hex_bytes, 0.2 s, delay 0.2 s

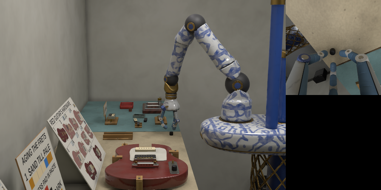R 143 554 2041, 0 100 0, -50 0 86, 36, tips 0 -26 146, 23 13 146, -23 13 146. Base. Camera 600, 0 19 98, 100 1 0

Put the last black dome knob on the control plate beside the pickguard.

8017F9888800800800BF6800800800800800800800800800800800800
